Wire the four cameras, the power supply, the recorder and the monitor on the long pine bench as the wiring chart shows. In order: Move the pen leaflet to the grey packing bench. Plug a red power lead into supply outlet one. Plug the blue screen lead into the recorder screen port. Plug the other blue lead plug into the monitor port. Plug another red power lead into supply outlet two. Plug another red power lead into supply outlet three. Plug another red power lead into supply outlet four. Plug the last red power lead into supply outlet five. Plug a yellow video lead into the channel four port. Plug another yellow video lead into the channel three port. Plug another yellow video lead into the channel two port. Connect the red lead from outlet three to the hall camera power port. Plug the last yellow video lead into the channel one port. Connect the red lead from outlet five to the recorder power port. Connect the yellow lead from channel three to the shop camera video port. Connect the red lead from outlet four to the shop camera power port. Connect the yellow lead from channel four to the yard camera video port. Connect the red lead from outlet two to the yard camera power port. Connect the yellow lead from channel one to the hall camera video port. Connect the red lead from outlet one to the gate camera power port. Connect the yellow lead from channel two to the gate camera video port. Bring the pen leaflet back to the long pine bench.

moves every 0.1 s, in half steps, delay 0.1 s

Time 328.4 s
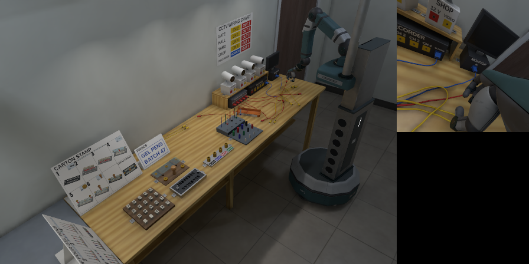C536 R672793817492599492463505593013t517527606i517567607m507543574e693652791

R541498525512488485500
R524498515507494493500
R511500507
hold
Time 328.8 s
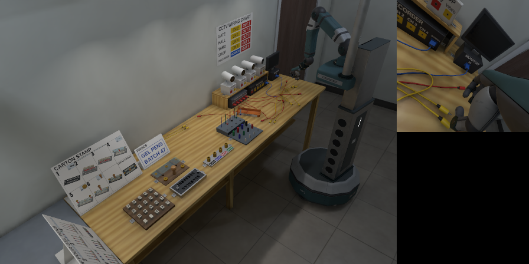C536 R682793823503600501454500589013t517527606i517567607m507543574e699652794

hold
hold
R507506505t500501500i500499500
R515516512500504500500t500503499i500497499m500500498
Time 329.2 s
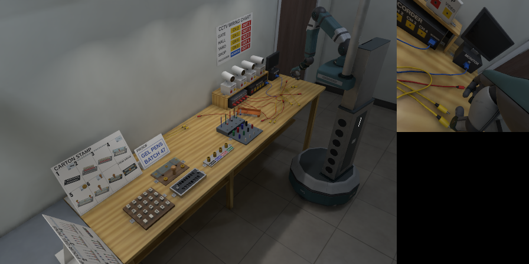C536 R683793823503600501454500589013t517527606i517567607m507543574e699652795

R524534519500508500500t500501500i500499500m499500500
R533548524500510500500
R533558526500510500500
R530560522500508500500t500499500m500500501
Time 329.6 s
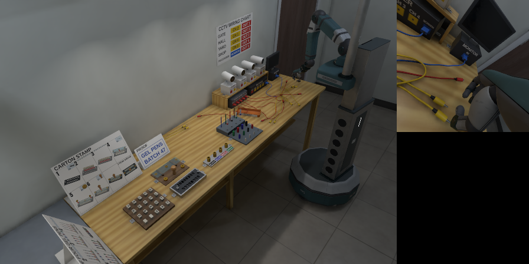C536 R688801828503600501459501591011t517529606i517566607m506543574e702659799

R520550514
R509536507502502500500
R504522502
R500512498500500500500
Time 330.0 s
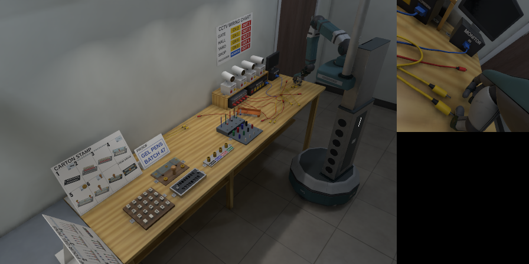C536 R691812830503600501462500593012t517528606i517566607m506543574e704670804

R491506493500496500500
R480504486500494500500
R474502483500492500500
R472500483500492500500
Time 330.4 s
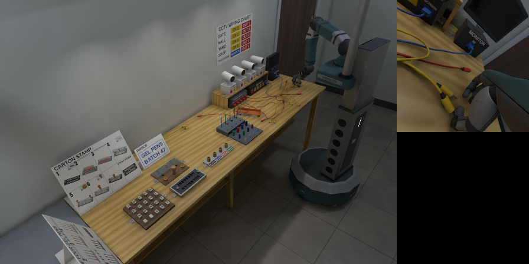C536 R689813828504600501460500591012t517528606i517566607m506543574e702672804

R472498483500492500500
R472498483500492500500t500500501
R472500483500492500500
R472502483500492500500
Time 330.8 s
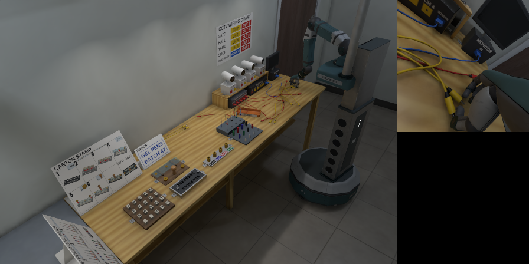C536 R683813825504600501454500589012t517528606i517566607m506543574e698672802

R483502488
R495502495
R498502498
hold
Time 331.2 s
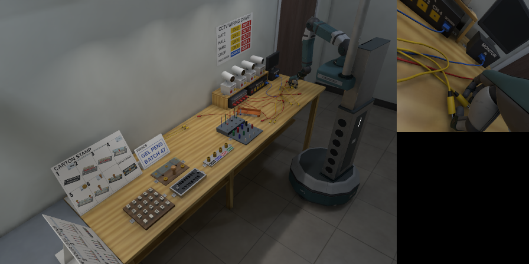C536 R680813823503600501451500587012t517528607i517566607m506543574e695672801

Rt501500499
hold
R500500500500500500500
Ri500501501
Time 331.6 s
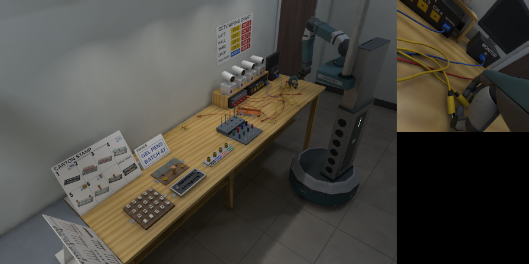C536 R680813822503600501451500587012t517528606i517566607m506543574e694672800

Rt500505500i500496500
hold
Ri501495500
Ri501495500
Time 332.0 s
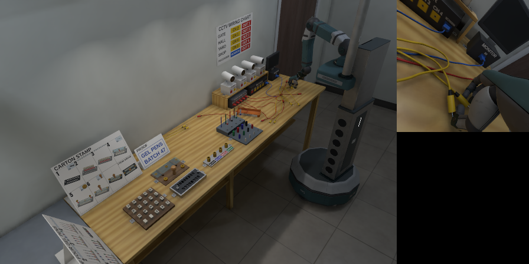C536 R680813822503600501451500587006t517532606i518562608m506543574e694672800

Ri500495500
Rt500502500i500495500
Rt500502500i500495500
Rt500501500i500499500
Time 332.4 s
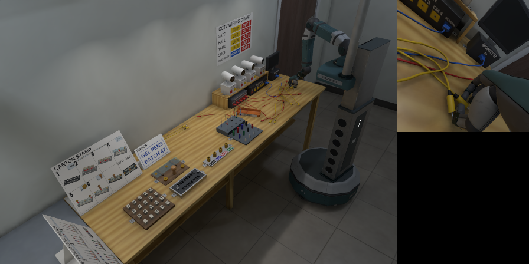C536 R680813822503600501451500587002t517533606i518558608m506543574e694672800

Rt500501499i500498499m500500499
Rt501503498i501497498m500500497
Rt501504497i501495497
Rt501504498m500500497
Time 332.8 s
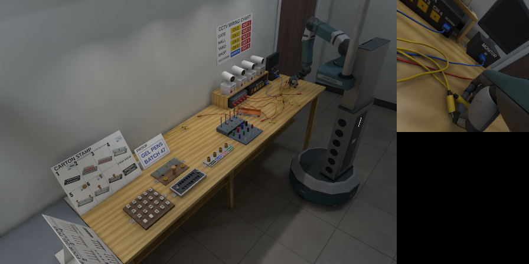C536 R680813822503600501451500587001t518534606i519557608m506543572e694672800

Rt500505498i501494497m500500497
Rm500500497
Rm500500497
Rt501507497i501493497m500500497
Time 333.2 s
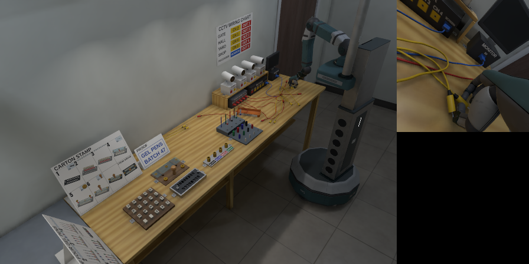C536 R680813822503600501451500587000t518534606i519557607m506543569e694672800

Rt501511494i502489494m500500497
R500498502t502514492i503486492m500500497
R500482502t502514493
R496460502500496498500t502515493i503486492m500501498
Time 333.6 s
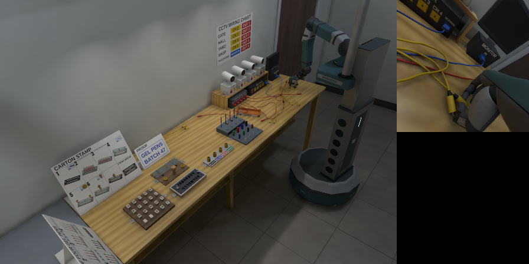C536 R680812823503600501451500587000t518535605i519556607m506543565e694672800

R485436504501484490500i503486491
R475424511504472484500m500501498
R460446515507458477500
R448476516507446471500
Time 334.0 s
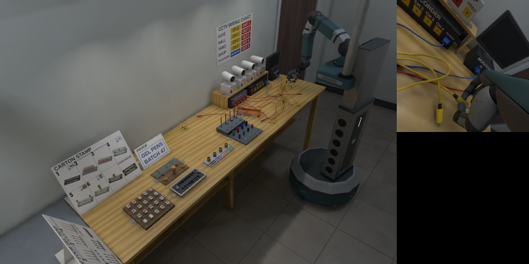C536 R675798825514599507435504576000t518536605i519556608m506544563e694657794

R442496513508440469500
R441504503508438469500
R443506491509438471500
R446504484509436471500
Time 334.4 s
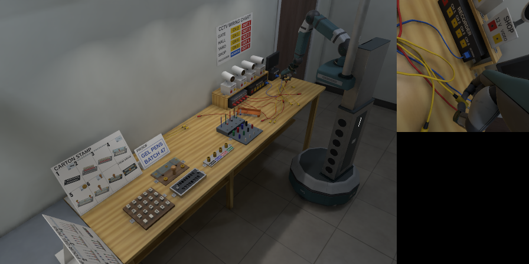C536 R664798827530592524410519540000t518536605i519556608m506544563e687657790

R446504476509436473500
R445504471511436475500
R447502470511436475500
R447502468511436477500
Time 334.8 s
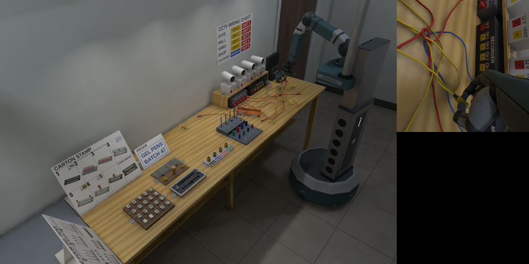C536 R654799823531584544406534502000t518536605i519556608m506544563e681658786

R448504466511438477500
R445508469510438479500
R440512475510438479500
R435516484510440481500
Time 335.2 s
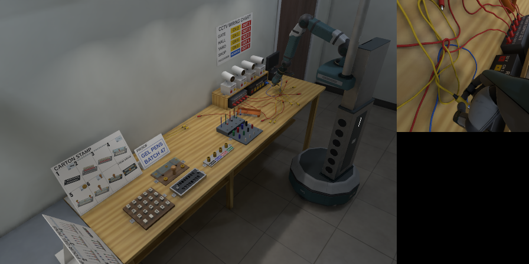C536 R642799817519575563422551463000t518536605i519556608m506544563e673659780

R434524498508452485500
R436528511507466491500
R452526515505480495500
R472518513
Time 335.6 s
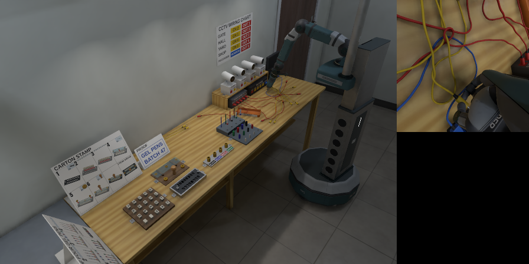C536 R627805818504570572444561444000t518536605i519556608m506544563e666669777

R487508507500498500500
hold
hold
hold
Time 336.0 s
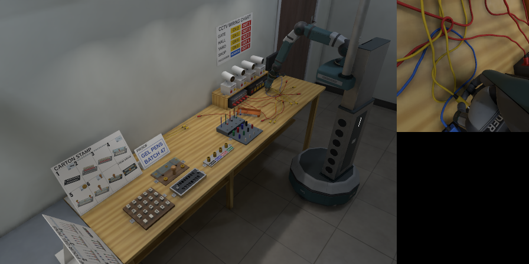C536 R625806819504570572445561443000t518536605i519556608m506544563e666671777

R500500500
hold
hold
hold
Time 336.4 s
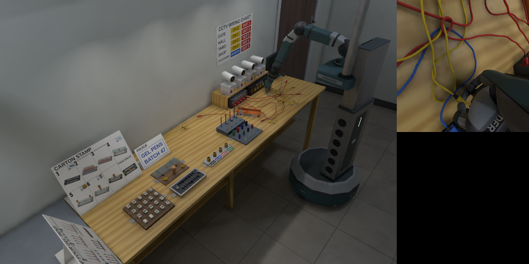C536 R625806819504570572445561444000t518536605i519556608m506544563e666671777

R501502512492488481500
R501504524484476466500
R493504527489482477500
R485502522495494491500
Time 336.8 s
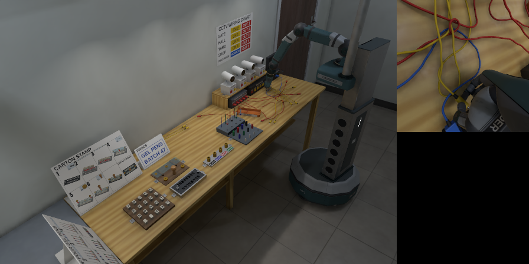C536 R625807822507573568461564434000t518536605i519556608m506544563e666673778

R484498516
R486498513
R489500511
R491500509
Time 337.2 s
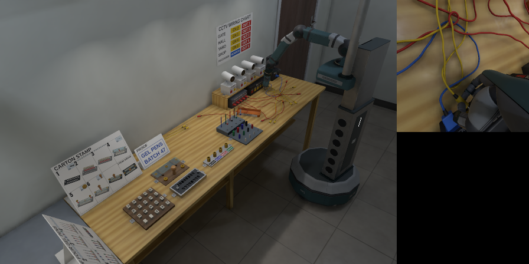C536 R622807826508574567462564433000t518536605i519556608m506544563e666678779

hold
hold
hold
hold
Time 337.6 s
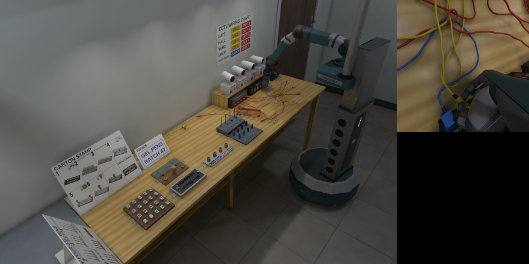C536 R621807826508574567462564433000t518536605i519556608m506544563e666678779

R500500502502502502500
R498498500503506506500t501512494i502487493m500501500
R494496497505508511500t501510495i502489494
R493496495507510513500t501509496i501490495
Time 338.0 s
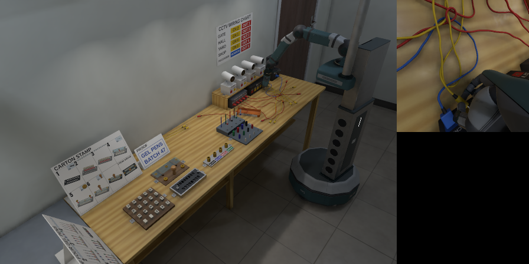C536 R621807826507573568457564436000t518536605i520556608m506545562e666677779

R493496493506510515500t500508496i500491495
R491494495508510515500t500507497i500492496
R490492497506510515500
R492492499t500507497
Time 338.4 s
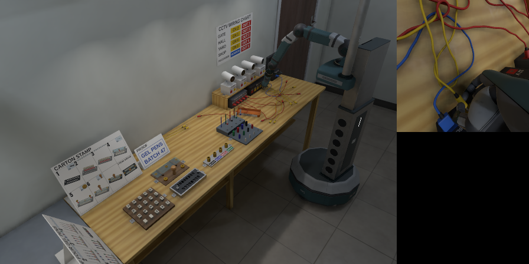C536 R620806825505570571447562442001t518535606i518556609m506545563e666675778

R494494501502502504500i502493496
R496496502t500507497
hold
hold
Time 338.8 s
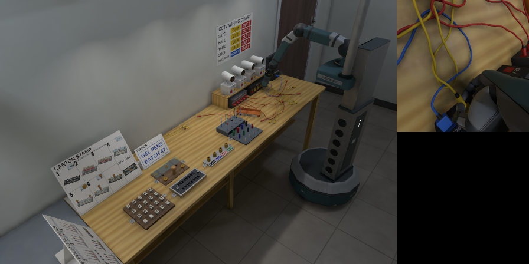C536 R619805825504570572444561444001t518535606i520556609m506545563e666674777

Ri500493496
Rt500509496i500491495m500499501
R493498505t501514492i502486491
R491498507t502518490i504483489
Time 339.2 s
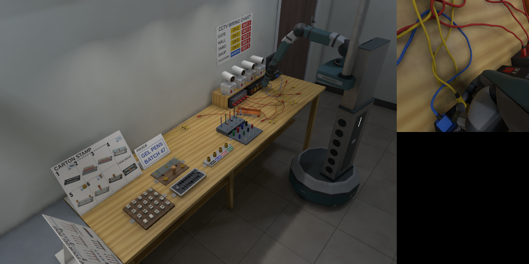C536 R619806824504570572444561444001t518534607i518556609m506545563e666674777

R489496511i504483488
R486496513t501518489
R486496513m500501499
R488496513
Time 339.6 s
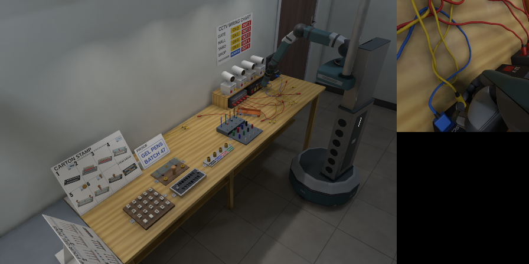C536 R618806825504570571445561444001t520535606i519556608m506544563e665675777

R486496515
hold
R486494513
hold
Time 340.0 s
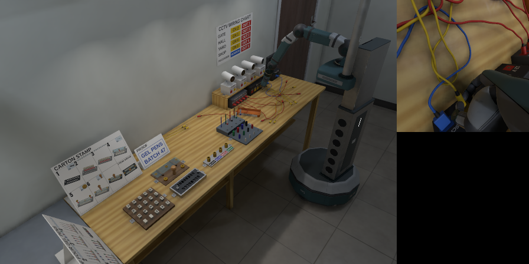C536 R618806826505570571445561444001t521535606i519556608m506545562e665675777

R486492515
R486492515
hold
R486492515
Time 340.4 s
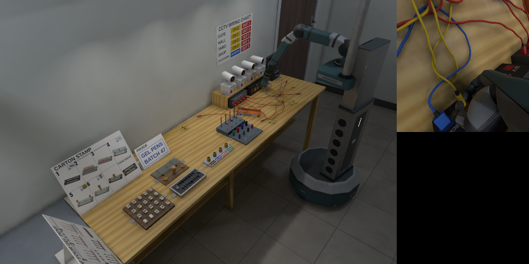C536 R618806826505570571445561443000t521535605i519556608m506545562e665675778

hold
hold
hold
hold
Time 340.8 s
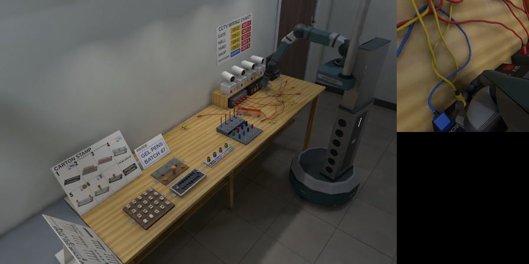C536 R618806826505570571445561443000t521535605i519556608m506545562e665675778

hold
R491494509t498515492i503484490
R495496505t498513494i503487492
R498496504t497511495i502488493
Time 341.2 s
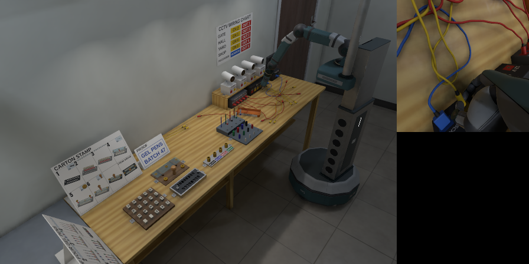C536 R618805826504570572445561444000t521535606i519556609m506545562e665675778

Rt498510496i502490494
R498498504t498509496
Rt498508496i500491495
Ri501492495
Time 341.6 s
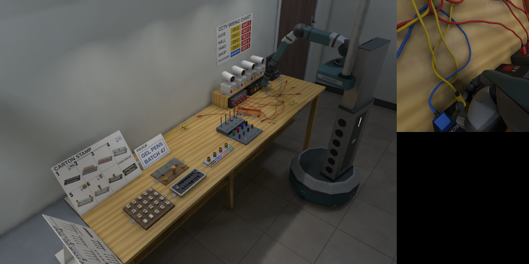C536 R618805825504570572444561444001t520535606i519556609m506545562e665675777

Rt499508497
Rt499506498i500494497
Rt500502499i500498499
R498500502t500499500i500501500
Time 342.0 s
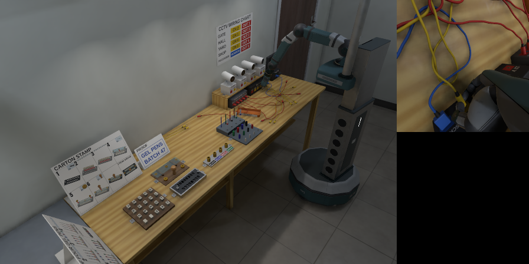C536 R618805825504570572444561444001t520535606i518557609m506545562e665675777

Rt500496501i500503500
Rt500495501i500505500
R500500502t498493500i499509499m500499505
R502500500t497494500i499506499
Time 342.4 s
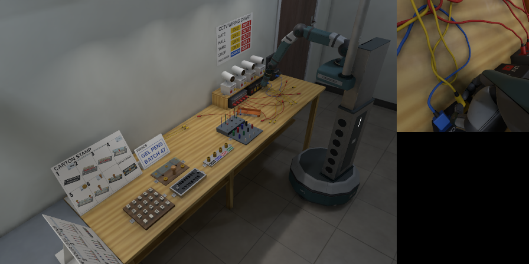C536 R618805826504570572444561444008t520530607i518560609m506545562e665675777

R506500497t498499499m500499509
R511500493t499502500
R511500491m500500507
R511500493m500500503
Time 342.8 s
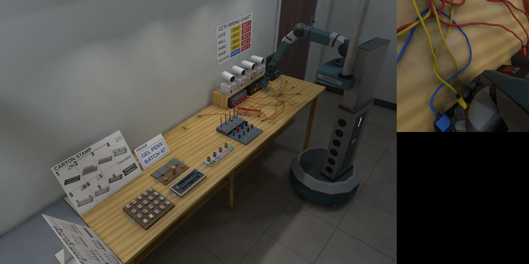C536 R619805825504569572444561444012t518528606i517565608m506544572e665674777

R509502495
hold
R500500500
hold
Rt500504500i501495500
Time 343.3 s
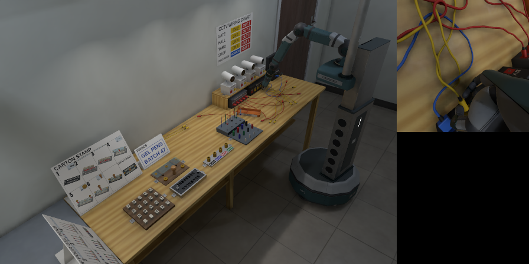C536 R620806824504570572444561444011t518529606i517566608m506544574e666673777

hold
Rt500504500i501495500
Ri500495500
Rt500502500i500495500
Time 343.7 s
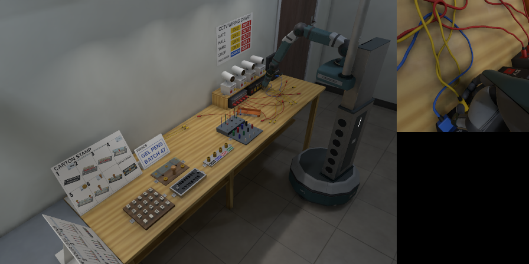C536 R620806824504570572444561444005t518532607i519561608m506544574e666673777

Rt500497500i500495500
Rt500498500i500499500
Rt500501498i500498498
Rt501505498i501497497m500500497
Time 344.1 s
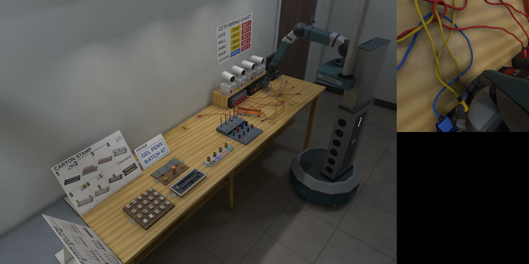C536 R620806824504570572444561444004t518531607i518557608m506544574e666673777

Rt501506497i501495497
Ri501496498m500500497
Rt500505498i501494498m500500497
Rm500500497
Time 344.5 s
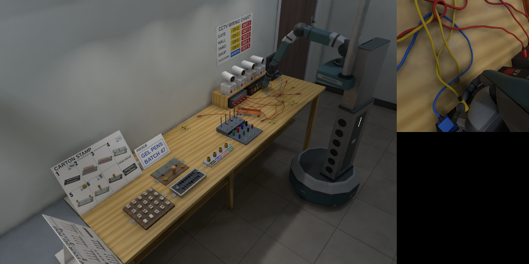C536 R620806824504570572444561444001t518534605i519557608m506544571e666673777

Ri501494497m500500497
Rm500500497
Rt500506497i501492495m500500497
R498498504t501511494i502488492m500500497
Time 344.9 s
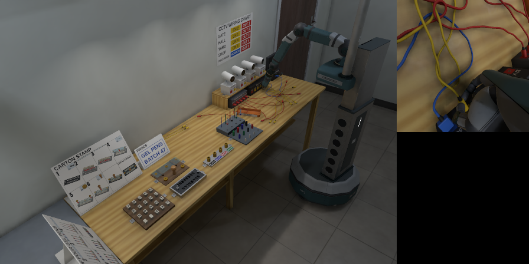C536 R620806824504570572444561444001t518534606i519557608m506544567e666673777

R493496505t502515492i504484490
R491496507m500501498
R491498509t501516491i501484489
R491496511t501516492
